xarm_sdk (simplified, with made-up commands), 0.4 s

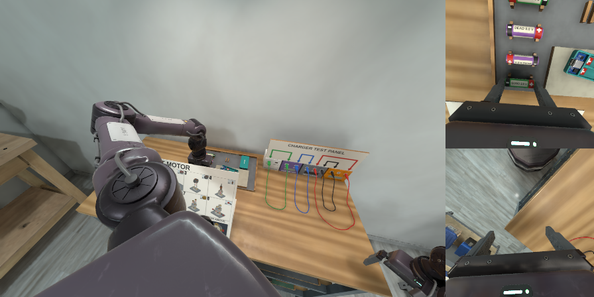R 563 -174 81, 0 0 -100, 0 100 0, 110. L 306 561 46, 0 0 -100, 66 -75 0, 63. Base. Head 55 43. Camera 104 72 704, 42 60 -68, 82 -57 0
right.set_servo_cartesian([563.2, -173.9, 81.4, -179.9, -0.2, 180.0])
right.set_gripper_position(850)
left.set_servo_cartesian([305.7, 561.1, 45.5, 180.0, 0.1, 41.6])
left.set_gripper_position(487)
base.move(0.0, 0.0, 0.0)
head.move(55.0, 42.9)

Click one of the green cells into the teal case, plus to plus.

right.set_servo_cartesian([562.2, -174.2, 82.0, -180.0, -0.1, 180.0])
left.set_servo_cartesian([320.2, 550.9, 85.7, 179.9, -0.3, 68.0])
left.set_gripper_position(409)
base.move(0.0, -0.2, 0.0)
head.move(54.9, 42.9)
